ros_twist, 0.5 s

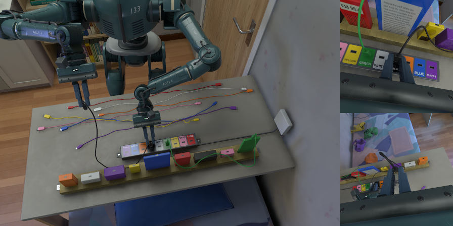R 582 -76 366, 69 13 -71, 18 -98 0, 10. L 576 117 69, 69 13 -71, 18 -98 0, 14. Base. Camera 1057 194 1052, -53 1 -85, 1 100 0

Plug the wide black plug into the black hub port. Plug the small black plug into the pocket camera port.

right_twist: {linear: {x: 0.000, y: 0.000, z: 0.001}, angular: {x: 0.00, y: 0.00, z: 0.00}}
right_gripper: {position: 0.000}
left_twist: {linear: {x: 0.002, y: -0.001, z: -0.019}, angular: {x: 0.00, y: 0.00, z: 0.00}}
left_gripper: {position: 0.000}
cmd_vel: {linear: {x: 0.000, y: 0.000}, angular: {z: 0.000}}
